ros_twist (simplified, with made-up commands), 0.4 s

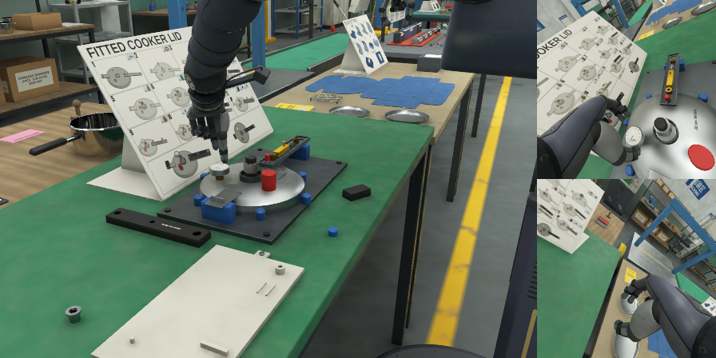R 419 -436 312, 0 0 -100, 100 0 0, 40, tips 15 19 124, 24 75 125, 6 74 125, -10 40 66, -21 39 60. L 497 279 113, -2 -13 -99, -75 66 -7, 55, tips 15 -12 124, 24 -81 125, 7 -82 126, -10 -40 66, -21 -39 59. Camera -139 1005 457, 53 -75 -39, -82 -58 -1

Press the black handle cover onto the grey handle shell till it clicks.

right_twist: {linear: {x: 0.000, y: 0.000, z: 0.000}, angular: {x: 0.00, y: 0.00, z: 0.00}}
right_gripper: {position: 0.041}
right_thumb: {thumb_x: 0.000, thumb_y: 0.000, thumb_z: 0.000}
right_index: {index_x: 0.000, index_y: 0.000, index_z: 0.000}
right_middle: {middle_x: 0.000, middle_y: 0.000, middle_z: 0.000}
right_ring: {ring_x: 0.000, ring_y: 0.000, ring_z: 0.000}
right_little: {little_x: 0.000, little_y: 0.000, little_z: 0.000}
left_twist: {linear: {x: 0.015, y: 0.178, z: -0.042}, angular: {x: 0.11, y: -0.07, z: -0.68}}
left_gripper: {position: 0.055}
left_thumb: {thumb_x: 0.000, thumb_y: 0.000, thumb_z: 0.000}
left_index: {index_x: 0.000, index_y: 0.000, index_z: 0.000}
left_middle: {middle_x: 0.000, middle_y: 0.000, middle_z: 0.000}
left_ring: {ring_x: 0.000, ring_y: 0.000, ring_z: 0.000}
left_little: {little_x: 0.000, little_y: 0.000, little_z: 0.000}
